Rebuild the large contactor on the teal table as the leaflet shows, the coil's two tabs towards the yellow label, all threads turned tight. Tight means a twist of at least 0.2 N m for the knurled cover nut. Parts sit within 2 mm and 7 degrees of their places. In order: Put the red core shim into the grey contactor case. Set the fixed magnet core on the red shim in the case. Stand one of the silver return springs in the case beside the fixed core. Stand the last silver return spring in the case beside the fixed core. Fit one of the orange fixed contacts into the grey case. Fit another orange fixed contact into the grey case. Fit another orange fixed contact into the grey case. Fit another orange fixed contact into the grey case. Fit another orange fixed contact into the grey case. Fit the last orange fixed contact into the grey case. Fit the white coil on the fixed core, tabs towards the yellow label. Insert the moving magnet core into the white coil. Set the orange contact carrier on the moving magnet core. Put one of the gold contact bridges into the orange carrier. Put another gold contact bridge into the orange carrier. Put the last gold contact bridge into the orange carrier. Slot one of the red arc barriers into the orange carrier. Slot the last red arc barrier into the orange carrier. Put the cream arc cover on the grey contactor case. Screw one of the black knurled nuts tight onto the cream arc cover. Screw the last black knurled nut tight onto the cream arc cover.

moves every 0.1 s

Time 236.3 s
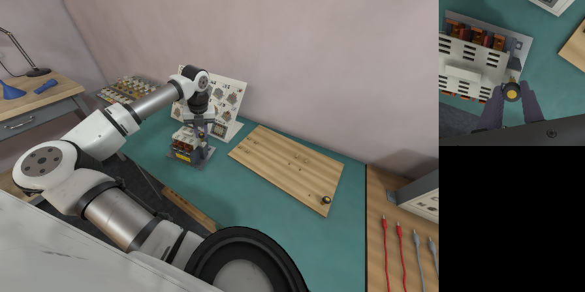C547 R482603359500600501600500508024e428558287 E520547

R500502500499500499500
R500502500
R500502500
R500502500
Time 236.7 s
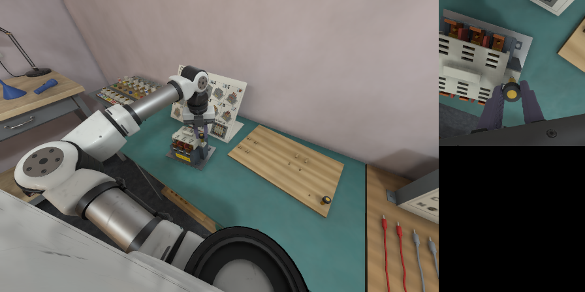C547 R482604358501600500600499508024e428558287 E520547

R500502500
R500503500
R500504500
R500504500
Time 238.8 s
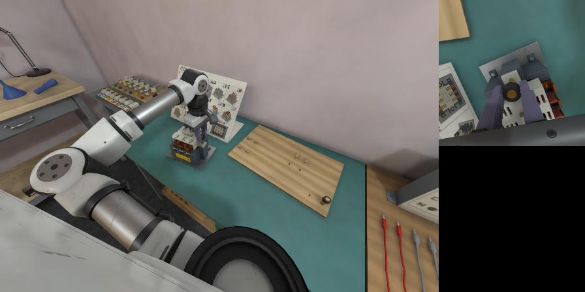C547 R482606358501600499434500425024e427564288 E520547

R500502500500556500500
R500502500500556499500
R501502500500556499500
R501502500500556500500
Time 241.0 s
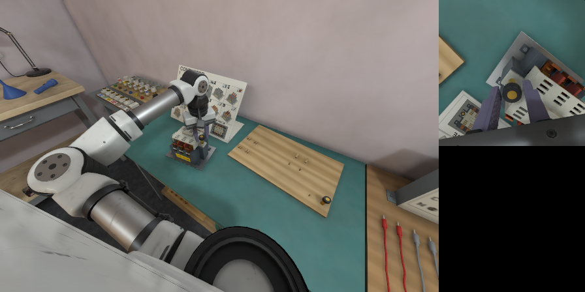C547 R482607358501600500413500450032e427563288 E520547

R500500500500439500500
R499500500500440500500e502484496
R500500500500440500500
R500500500500440500500
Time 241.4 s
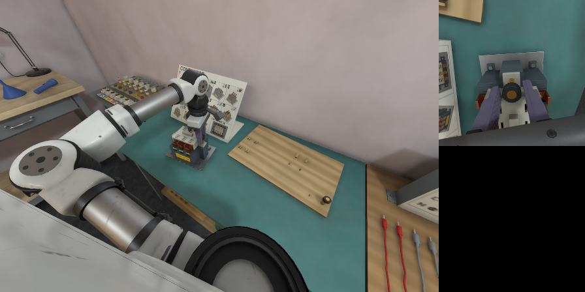C547 R482606359500600500484500401032e428556286 E520547

R500500500500440500500
R499500500500439500500
R499500500500439500500
R500500500500440500500e502491498
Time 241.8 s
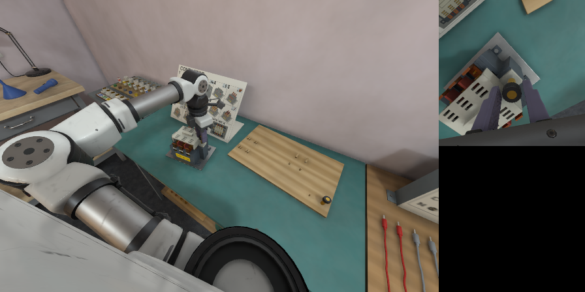C547 R482606359500600500566499425032e429550285 E520547

R500500500500440500500e500497499
R500500500500440500500e500498499
R500500500500440500500e499502500
R500500500500440500500
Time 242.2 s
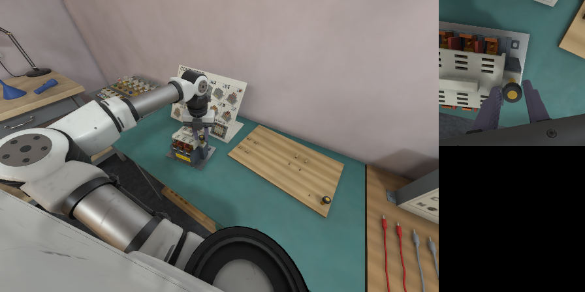C547 R482607359501600500600499503032e429549285 E520547

R500500500500439500500e499503500
R500500499500439500500
R501500500500440500500e500500500
R500499500499440500500e500501501
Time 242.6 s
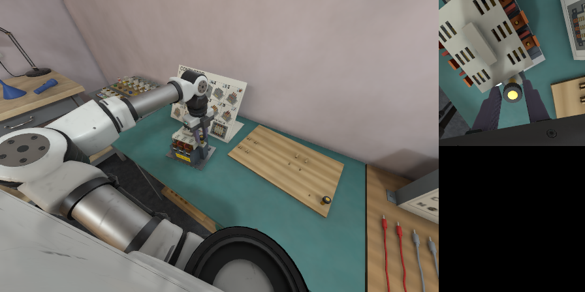C547 R482607358501600500561499580032e429548284 E520547

R500500500499440500500e501499501
R500500500500440501500e500502501
R500500500500440501500
R500500500500443500500
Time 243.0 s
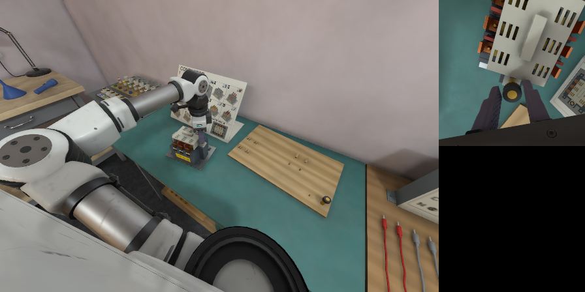C547 R482607358501600500477500597032e430548285 E520547

R499500500500464500500
R500500500500486500500
hold
hold
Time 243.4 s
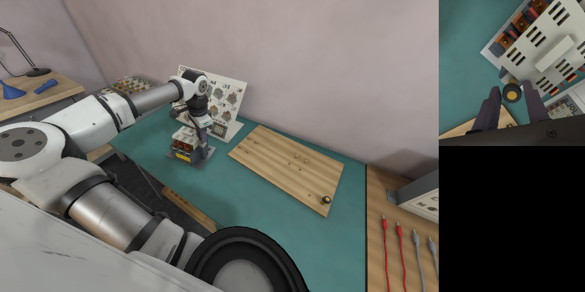C547 R482606358501600500447500585032e431545284 E520547

R500500500500501500480
hold
hold
hold
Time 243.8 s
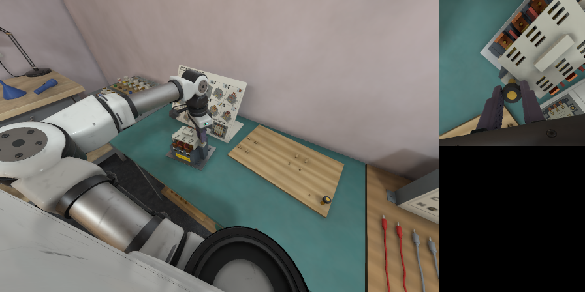C547 R482606358501600500447500585024e431545284 E520547

R500500500500504500500
R500500500500525500500e496512502
R500500500500547500500
R501500500500558499500
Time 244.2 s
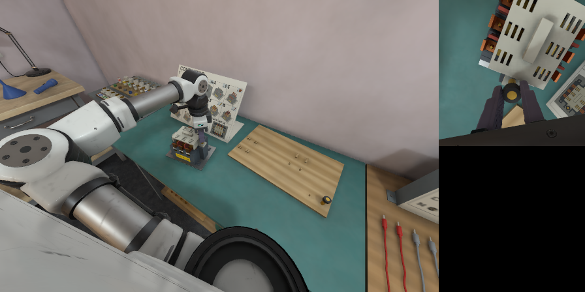C547 R482606358500600500490500600024e429549285 E520547

R501500500500560499500
R501500500500560500500
R501500500500560500500
R501500500500561500500e497518504
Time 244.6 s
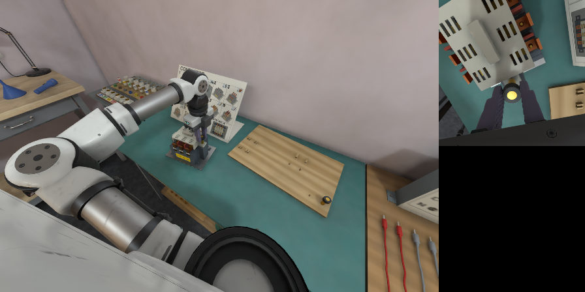C547 R482607359500600500571500571024e428555286 E520547

R501500500500561499500
R501500499500561499500
R501500499500561499500
R501500499500560499500
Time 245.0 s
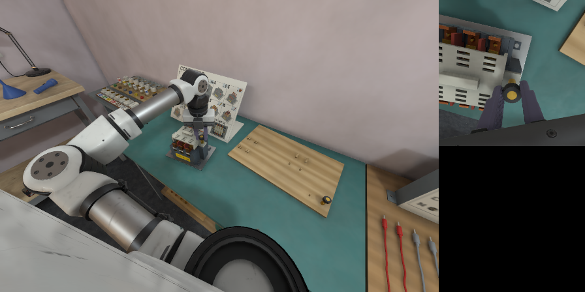C547 R482606359501600500599499490024e427562288 E520547

R501500499500560499500
R501500499500561499500e499498498
R500500499500561499500
R500500500500561500500
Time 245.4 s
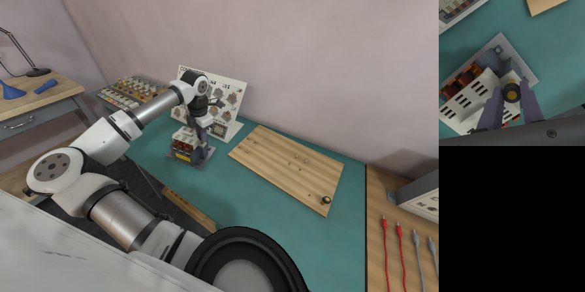C547 R482607359501600500555499416024e427563288 E520547

R500499500500561500500e500497499
R500499500500560500500
R500499500500560500500
R500499500500561500500e500506502
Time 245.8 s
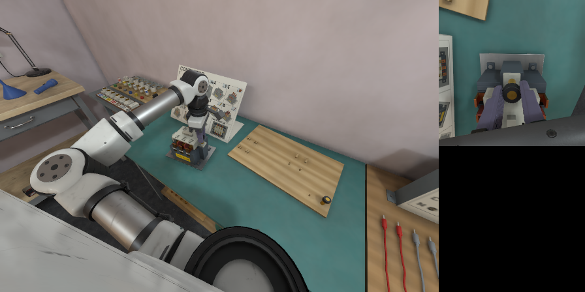C547 R482607358501600500470500405024e427564288 E520547

R500499500500561500500e500493498
R500499500500560500500
R500499500500560499500
R500499501500561499500e500497499
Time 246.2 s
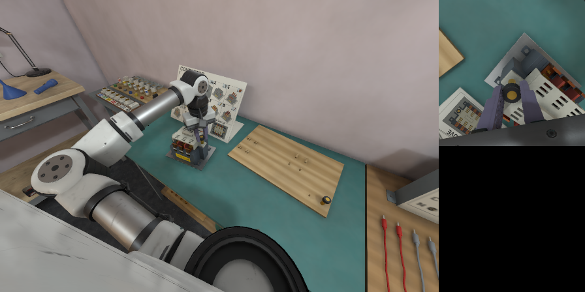C547 R482607358501600499407501463024e427565288 E520547

R500499501501561500500e500491497
R500499501501560500500
R501499501501556500500
R501499501500536500500
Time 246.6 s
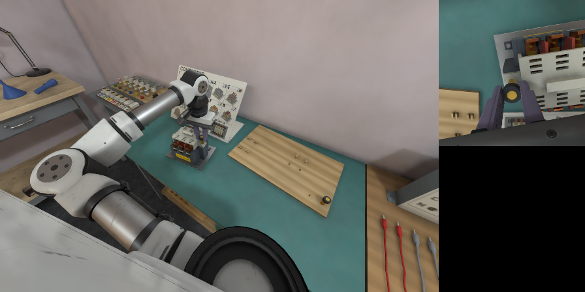C547 R482607358500600499410501543024e427565288 E520547

R501499501500514500500
hold
hold
R500500500500500500500
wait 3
R500500500500500500510
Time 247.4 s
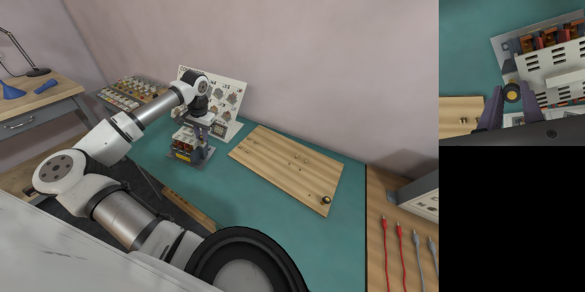C547 R481607358500600499412501548024e427565289 E520547

R500500500500500500509
hold
hold
R500500500500498500500
